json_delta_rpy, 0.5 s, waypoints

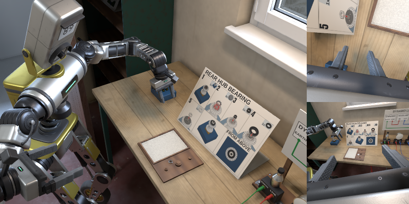R 321 -373 441, 47 84 -26, 88 -46 10, 110. L 426 276 149, 24 2 -97, -68 -71 -18, 46. Base. Camera 664 -742 1019, -22 73 -65, 96 29 0

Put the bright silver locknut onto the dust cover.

{"right": {"position": {"x": 0.1, "y": -0.2, "z": -0.1}}, "left": {"position": {"x": 60.1, "y": -178.2, "z": -46.7}, "rotation": {"roll": -0.7, "pitch": 5.2, "yaw": 1.6}}, "base": {"forward": -0.1, "left": 0.0, "turn_left": 0.0}}
